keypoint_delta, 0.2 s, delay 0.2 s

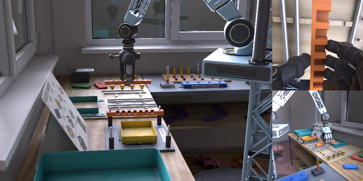R -42 506 1962, -1 100 4, -12 -4 99, 20, tips 0 -23 175, 30 21 177, 0 21 177, -30 21 178. Base. Camera 627, 0 28 96, 100 0 0

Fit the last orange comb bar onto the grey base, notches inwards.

R501487381501499515505500485t500511496i500494498m500494498r500493498
